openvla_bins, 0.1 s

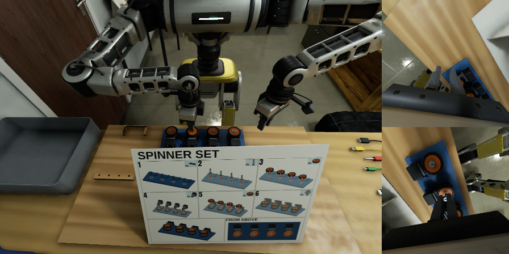R 3 -5 638, 5 62 78, 20 -77 60, 9. L 252 -9 597, 3 62 78, -80 49 -35, 22. Base. Camera 593, -4 -62 -78

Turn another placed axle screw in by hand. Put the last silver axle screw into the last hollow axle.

128 129 129 128 128 128 0 128 128 128 128 128 128 52 128 128 128
